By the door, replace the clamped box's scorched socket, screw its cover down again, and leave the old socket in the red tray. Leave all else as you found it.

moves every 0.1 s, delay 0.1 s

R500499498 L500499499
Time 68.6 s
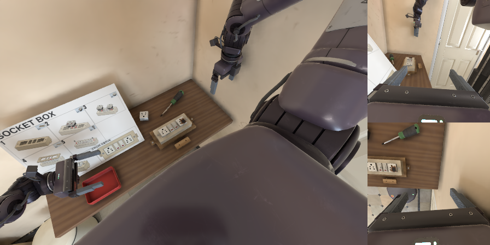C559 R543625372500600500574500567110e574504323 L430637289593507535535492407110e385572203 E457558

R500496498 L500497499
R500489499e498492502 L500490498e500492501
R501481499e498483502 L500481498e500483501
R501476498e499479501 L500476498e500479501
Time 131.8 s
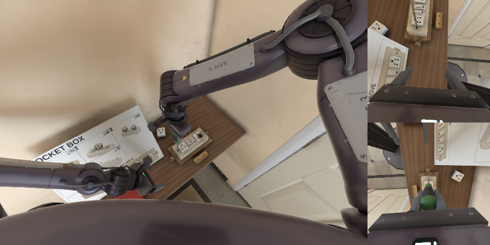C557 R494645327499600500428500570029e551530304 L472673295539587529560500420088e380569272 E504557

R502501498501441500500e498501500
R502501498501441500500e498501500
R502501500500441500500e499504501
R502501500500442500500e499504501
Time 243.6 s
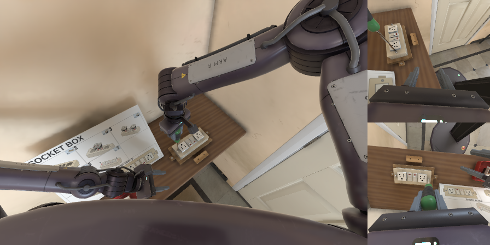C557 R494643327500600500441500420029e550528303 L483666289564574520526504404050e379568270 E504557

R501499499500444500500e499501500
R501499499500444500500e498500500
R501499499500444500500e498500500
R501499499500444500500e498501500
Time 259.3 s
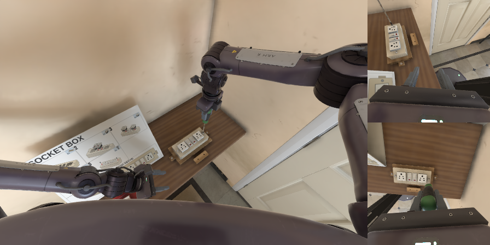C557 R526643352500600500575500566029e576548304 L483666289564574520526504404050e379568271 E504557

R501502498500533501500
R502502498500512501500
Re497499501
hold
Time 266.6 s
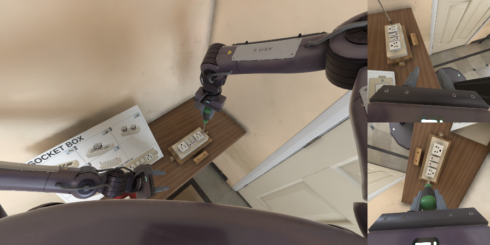C557 R527642352500600500410500543029e571535303 L483666289564574520526504404050e379568270 E504557

R501499498500444500500e497501501
R500499498500444500500e498503501
R500499498500444500500e497502501
R501500499500443500500e497499500
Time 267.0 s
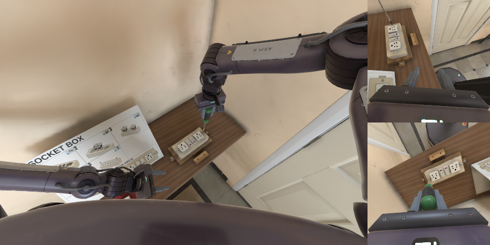C557 R526642352500600500409500459029e571536303 L483666289564574520526504404050e379568270 E504557

R502499499500443501500e498499500
R500499498500444500500e499504501
R501499499500444500500e498503501
R501500498500448500500e496500501
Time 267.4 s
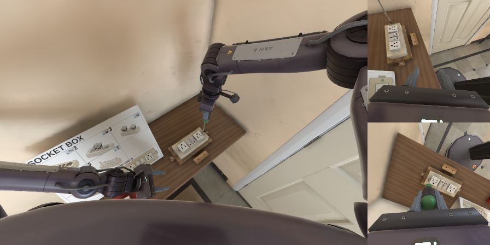C557 R526642352500600500471500404029e571535303 L483666289564574520526504404050e379568270 E504557

R501502499500467500500
R501505499500492500500
R501504498500522500500
R501502499500545500500
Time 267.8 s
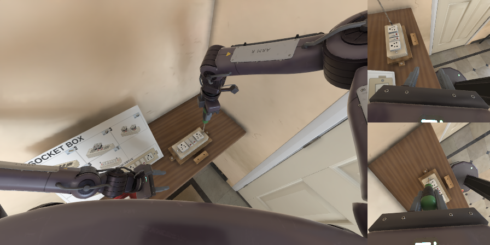C557 R526644352500600500519500402029e570536304 L483667289564574520526504404050e379568270 E504557

R503502499500555501500
R503502499500557501500
R501502499500558500500
R502502499500558500500e503515500
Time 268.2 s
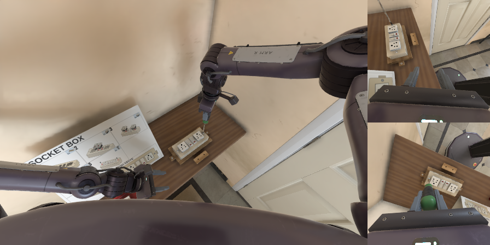C557 R527644352500600500448500415029e574542304 L483667289564574520526504404050e379568270 E504557

R501502497501558500500
R501502497501558500500
R501502498500557500500e500509501
R502502498500557501500e500504501
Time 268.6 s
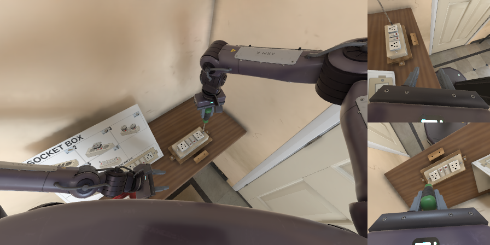C557 R526642352501600501403501474029e576546304 L483665289564574520526504404050e379567270 E504557

R502502498500558501500e500502500
R502502498500558501500e499502500 Le501500501
R501502498500558500500e497502501
R501502498500557500500e498503501
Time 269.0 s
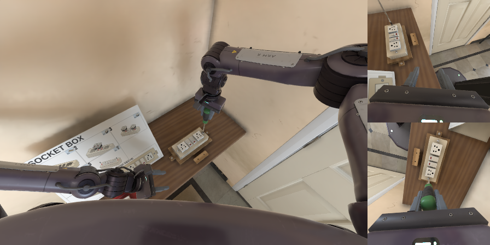C557 R526644352500600500424500565029e576548304 L483666289564574520526504404050e379568270 E504557

R502502497500557501500e498503500 Le500501500
R502502498500557501500e498501500 Le500500500
R502502499499558501500e496502501 Le501500501
R500502498500558500500e497505500
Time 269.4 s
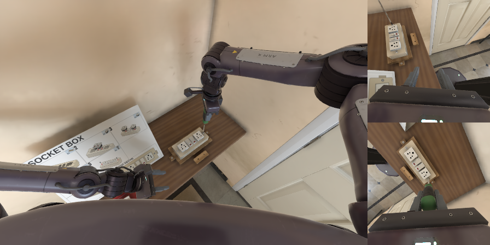C557 R527644352500600500498500600029e577548304 L483666289564574520526504404050e379568270 E504557

R500502498500557500500e497502501 Le501499503
R500502498500557500500e497502501
R501502498500558501500e498502501 Le500500501
R501502498500554501500e500502501
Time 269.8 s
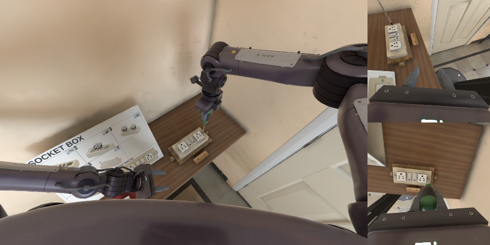C557 R526644352501600500574500567029e576548304 L483666289564574520526504404050e379568270 E504557

R501502498500534501500
hold
hold
hold
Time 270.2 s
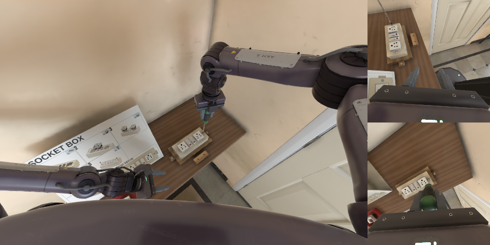C557 R526644352500600500598500522029e576549304 L483667289564574520526504404050e379568270 E504557

R501498499
R500495498500497500500
R500495498500477500500
R501497498500455500500e495487501
R502498499500446500500
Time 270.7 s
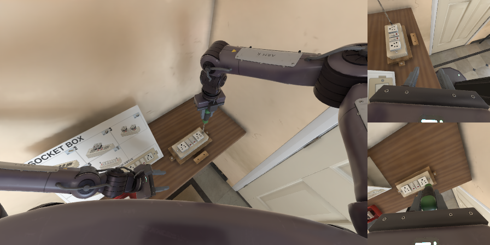C557 R526643351500600500593500536029e576547303 L483666289564574520526504404050e379568269 E504557

R501498499500444500500
R501499499500444500500e493485500
R501499499500444500500
R502499499500444500500
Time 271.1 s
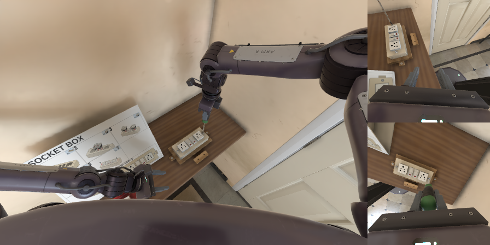C557 R526643352500600500536500593029e574540304 L483666289564574520526504404050e379568269 E504557

R501499499500444500500
R502499499500444501500e495493500
R503499500500443501500e499499500
R501499498501444500500e498503501
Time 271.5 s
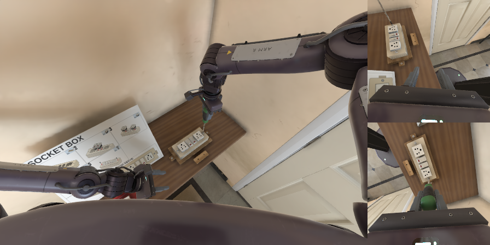C557 R527643352500600500453500588029e571535303 L483666289564574520526504404050e379568269 E504557

R501499498501444500500e498503501
R500499499500444500500e498503501
R501499499500444500500e497502501
R501499499500443500500e496501501
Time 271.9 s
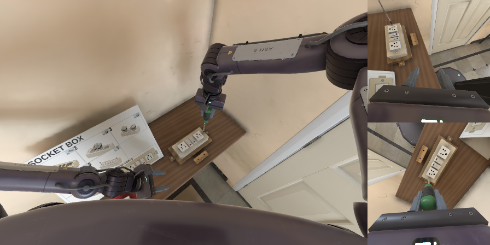C557 R527643352500600500403500522029e572536303 L483666289564574520526504404050e379568269 E504557

R501499499500443500500e496501501
R500499498500444500500e498503501
R501499499500444501500e499500500
R502499499500444501500e499500500
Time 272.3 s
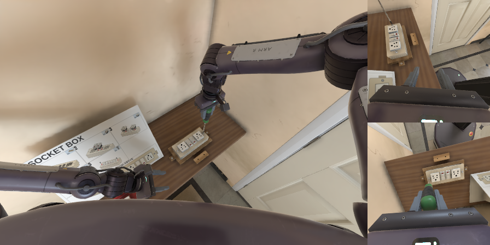C557 R526643352500600500419500441029e571536304 L483666289564574520526504404050e379568270 E504557

R500499499500444500500e498504501
R501499498500443500500e497502501
R500500498500447500500e496501501
R500503499500468500500
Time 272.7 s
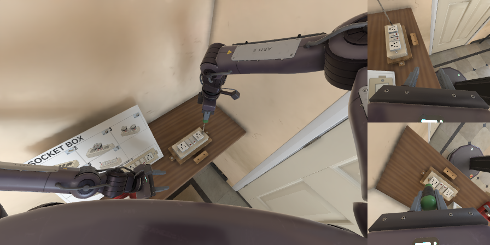C557 R526643352500600500492500400029e571535303 L483666289564574520526504404050e379568269 E504557

R501506498500493500500
R501504499500522500500
R501502498501545500500
R501502498501555500500
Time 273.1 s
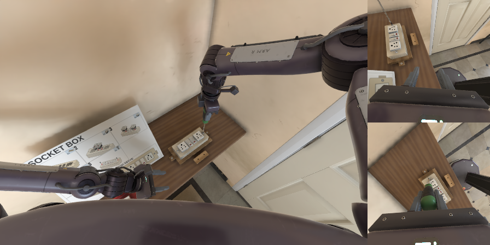C557 R526644352500600500506500400029e571537304 L483666289564574520526504404050e379568270 E504557

R503502499500557501500
R503502499500557501500
R503502498500558501500e505511500
R502502498500558500500
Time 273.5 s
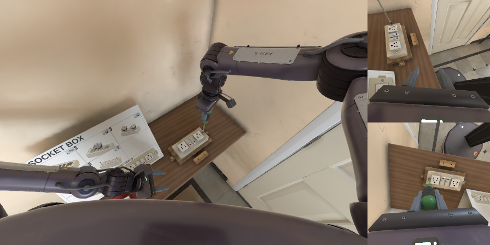C557 R526644352500600500430500428029e575544304 L483666289564574520526504404050e379568270 E504557

R502502498500557500500
R502502498500557500500e502511500
R501502498500558500500e499507500
R501502497500557500500e498502501 Le500501500
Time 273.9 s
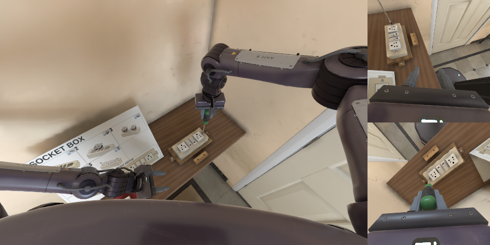C557 R527644352500600500400500506029e576548304 L483667289564574520526504404050e379568270 E504557

R501502498500557500500e498502500 Le501499502
R501502498500557500500e498503500 Le501500502
R501502498500557500500e498500501 Le501500502
R502502497500557501500e499502500 Le501500502
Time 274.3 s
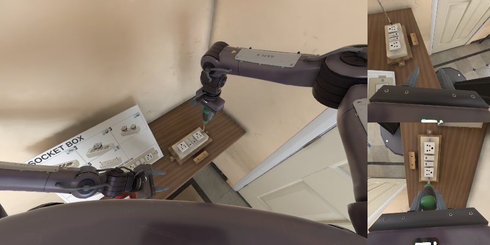C557 R526644352500600500439500579029e576548304 L483666289564574520526504404050e379568270 E504557

R502502497500557501500e499502500 Le501500502
R500502498500558500500e498503501 Le501500502
R500502498500558500500e497504501
R501502498500557501500e497501501 Le501501501
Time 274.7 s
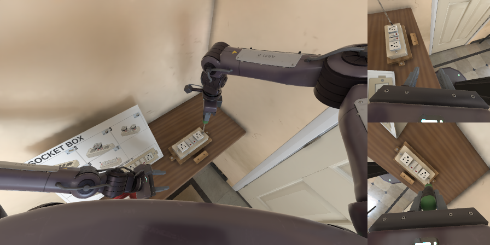C557 R526644352500600500520500598029e576548304 L483666289564574520526504404050e379568270 E504557

R501502498500557501500e499501501
R501502498500557501500e498503501 Le501498503
R501502498500553501500e498504500 Le501501502
R501502498500534501500
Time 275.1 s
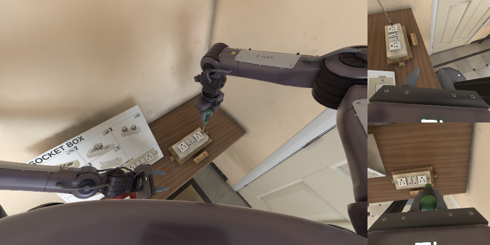C557 R526645352500600500587500549029e576549304 L483667289564574520526504404050e379568271 E504557

hold
hold
R500502498500501500500
hold
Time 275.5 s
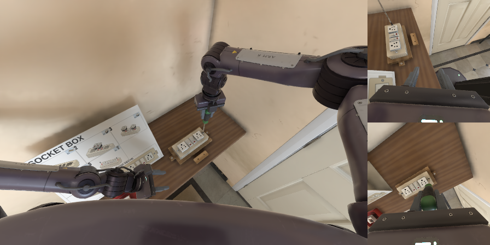C557 R526644352500600500598500522029e577549304 L483666289564574520526504404050e379568271 E504557

hold
R501498499
R502495498500496501500
R502494498500476501500
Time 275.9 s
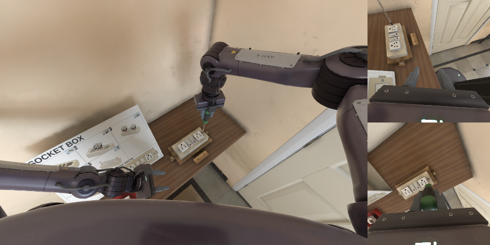C557 R526644352501600500598499521029e576549304 L483666289564574520526504404050e379568270 E504557

R501497498500455500500e494485501
R501499499500446500500
R501498500500444500500
R502498499500444500500
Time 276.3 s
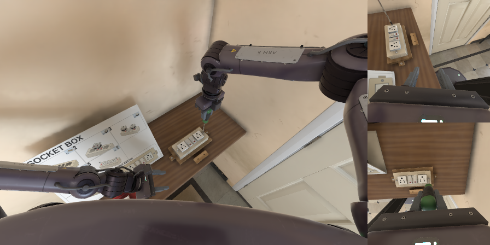C557 R526642352500600500571500570029e575543304 L483666289564574520526504404050e379567270 E504557

R502499498501443500500e490486501
R501499498501443500500
R501499499500444500500
R501500499500444500500e494495500
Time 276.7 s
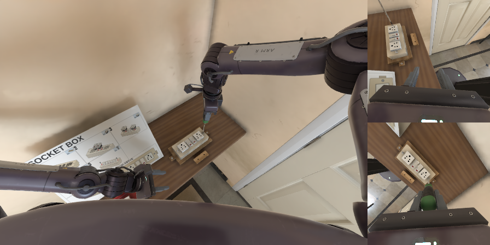C557 R527643352500600500493500600029e573537303 L483666289564574520526504404050e379568270 E504557

R501499499501444500500e496501501
R501499499500444500500e497502501
R501499499500444500500e498503501
R501499499500444500500e497502501
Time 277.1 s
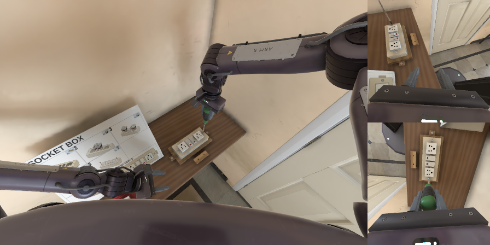C557 R527643352500600500420500561029e571536303 L483666289564574520526504404050e379568270 E504557

R501499499500443500500e499500500
R500499499500443500500e497503501
R500499498500444500500e498503501
R502499499500444501500
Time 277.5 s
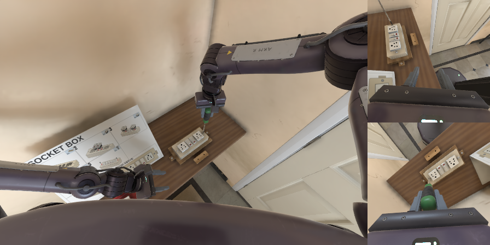C557 R526643352500600500402500479029e571536304 L483666289564574520526504404050e379568270 E504557

R502499499500444501500e498498500
R500499499500444500500e498504501
R501499499500444500500e498504501
R500499498500443500500e498504501
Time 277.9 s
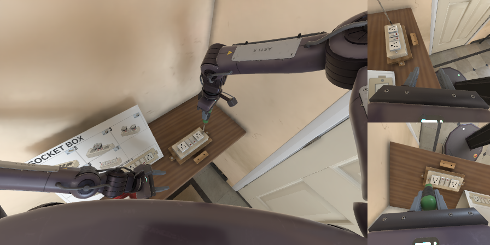C557 R526643352500600500442500419029e571535304 L483666289564574520526504404050e379568270 E504557

R500500498500447500500
R501503498500468500500e497502501
R500505499500493500500
R501504499500522500500
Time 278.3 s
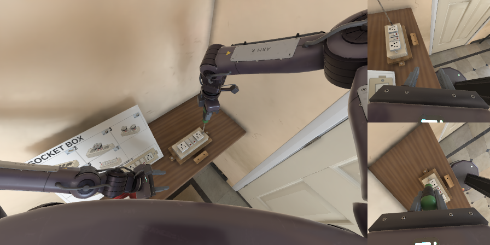C557 R526643352500600500520500402029e571536304 L483666289564574520526504404050e379568270 E504557

R503502499500545501500
R503502498501555501500
R501502498501557500500
R501502499500557500500
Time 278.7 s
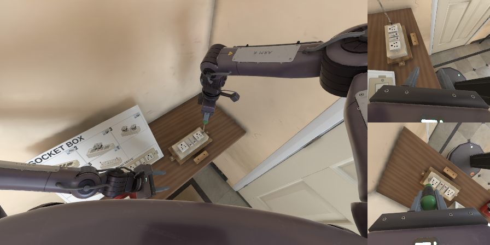C557 R527644352500600500466500406029e574541304 L483667289564574520526504404050e379568271 E504557

R503502499500558501500e503513499
R503502499500558501500 Le500501500
R502502498500557500500e502513500
R502502498500557500500e499507500 Le499501499
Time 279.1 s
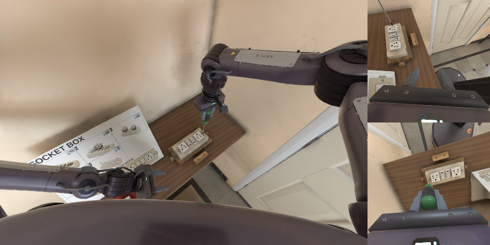C557 R527645352500600500407500464029e576547304 L483667289564574520526504404050e379568271 E504557

R502502498500558500500
R502502498500558500500e498503501 Le501501501
R501502498500557500500e497500501
R501502497500557500500e497502501 Le500499502
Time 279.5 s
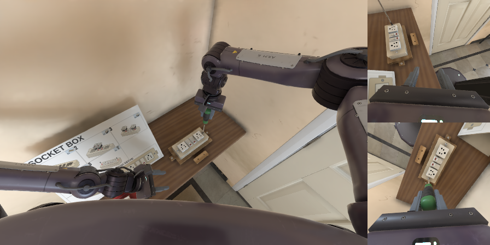C557 R527644352500600500412500547029e577549304 L483666289564574520526504404050e379568270 E504557

R501502497500557500500e497500501 Le500500502
R501502497500557500500e498501501
R501502499499558500500e496503501 Le501499502
R500502499499558500500e497503501 Le501500502
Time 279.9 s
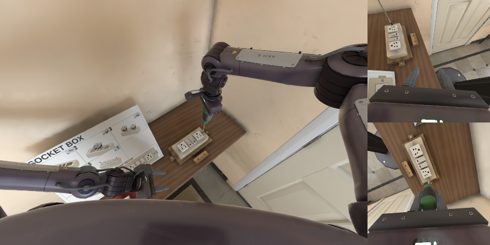C557 R527644352500600501477499597029e577548304 L483666289564574520526504404050e379568271 E504557

R500502498500557500500e498503500 Le500500501
R501502498500557500500e498502501
R502502498500558501500e499502500 Le501500502
R500502498500558500500e499502500 Le501500502
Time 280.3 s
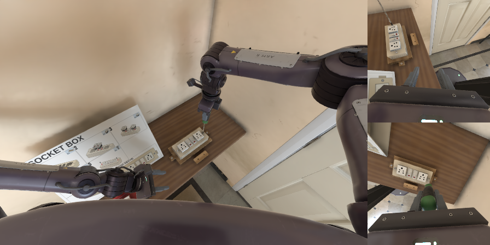C557 R526644352500600500559500581029e576549304 L483666289564574520526504404050e379568271 E504557

R500502498500553500500e498503500 Le501500502
R500502498500533500500
R502502498500513501500
hold
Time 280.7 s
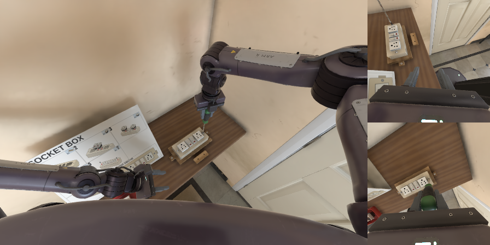C557 R526644352501600500597499524029e576549304 L483666289564574520526504404050e379567271 E504557

hold
R500498498500500500500
R500495498500496500500
R500495499500476500500e497490502
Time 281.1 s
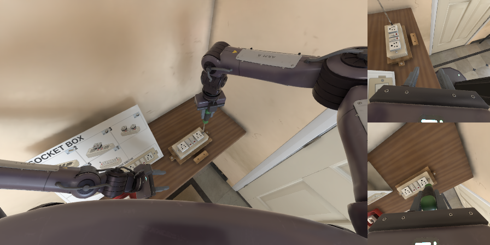C557 R526644352500600500598500521029e577549304 L483666289564574520526504404050e379567271 E504557

R501497498500455500500e494486501 Le500501499
R501498498500446500500
R501498499500444500500
R502499498501444500500e491486501
